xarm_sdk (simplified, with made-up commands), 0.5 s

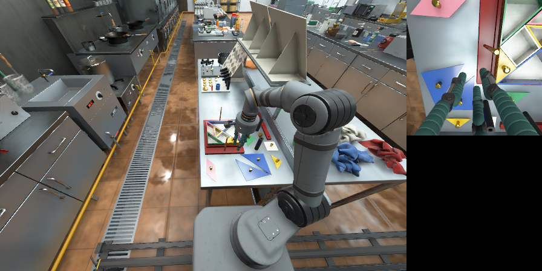R 463 -40 926, 1 1 -100, 71 70 1, 33. Base. Camera 18 165 1511, 66 -2 -75, -3 -100 0
arm.set_servo_cartesian([463.4, -40.5, 925.9, 179.2, 0.0, 134.4])
arm.set_gripper_position(221)
base.move(0.0, 0.0, 0.0)

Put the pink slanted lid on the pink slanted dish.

arm.set_servo_cartesian([374.1, 50.1, 902.5, 179.9, -0.1, 177.3])
base.move(0.1, 0.1, 0.0)
